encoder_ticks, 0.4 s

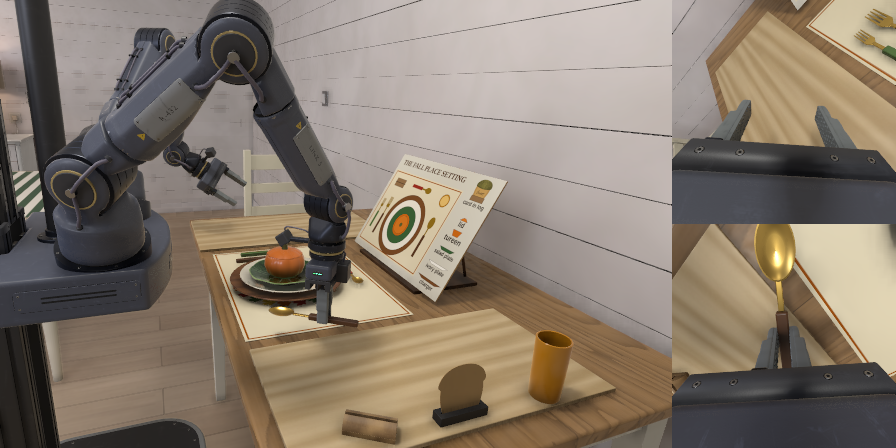R joints 23 43 10 106 -48 37 60, 441 -294 67, 0 0 -100, 58 81 0, 13. L joints 40 28 -22 123 104 50 -27, 405 436 152, 81 -12 -57, -49 -67 -56, 79. Torso joints 537. Base. Camera 155 -1030 478, 37 89 -28, 93 -37 4
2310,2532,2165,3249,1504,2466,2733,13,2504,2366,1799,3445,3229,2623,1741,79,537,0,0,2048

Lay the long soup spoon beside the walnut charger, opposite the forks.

2250,2519,2114,3263,1549,2444,2927,0,2505,2367,1799,3445,3228,2623,1741,79,537,0,0,2048
